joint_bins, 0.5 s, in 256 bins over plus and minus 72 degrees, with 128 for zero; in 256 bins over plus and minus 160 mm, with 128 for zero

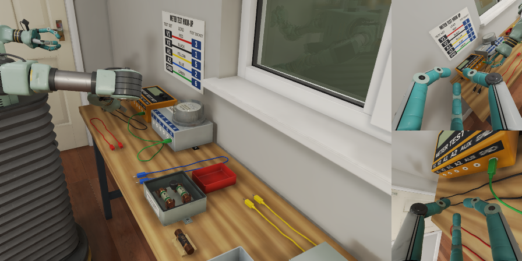R joints 84 46 -114 126 19 -52 -81, 524 -84 848, 67 50 -54, -43 -33 -84, 29, tips 0 -22 146, 20 12 147, -19 11 146. L joints 12 66 11 136 -101 48 -104, 441 234 1106, 67 -73 -15, -74 -67 0, 28, tips 0 22 147, 19 -11 146, -19 -11 146. Torso joints 299. Base. Camera -245 -1243 1397, 67 59 -45, 66 -75 0

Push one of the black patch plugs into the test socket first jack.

136 97 116 88 127 179 104 53 128 128 128 128 128 128 128 128 128 128 128 128 128 128 128 128 51 128 128 128 128 128 128 128 128 128 128 128 128 128
